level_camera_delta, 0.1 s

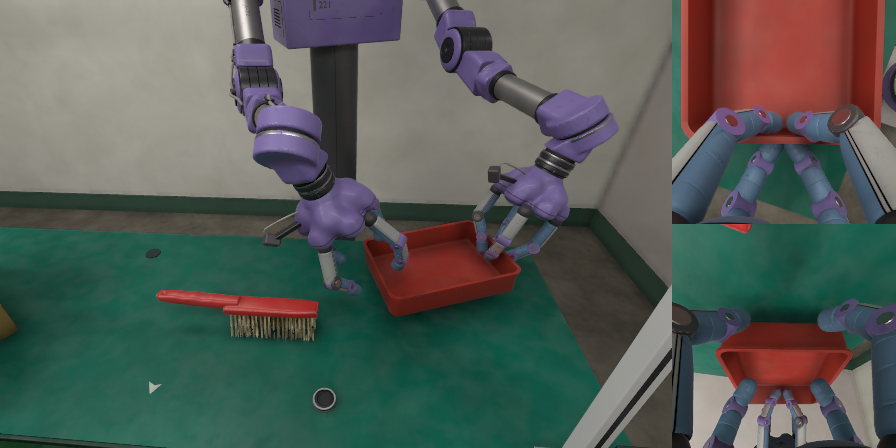R 47 435 516, 43 89 12, 41 -32 86, 98, tips 0 -59 179, 58 0 179, 0 59 179, -59 0 179. L 303 474 584, -40 91 -11, -80 -28 52, 12, tips 0 18 178, 16 1 178, -1 -14 177, -14 -2 177. Camera 1301, -1 57 82, 100 2 0

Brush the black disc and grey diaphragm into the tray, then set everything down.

R451491489498511507501t500500500i500500500m500500500r500500500 L497501517500502501489t500497499i493499496m502505498r504501498
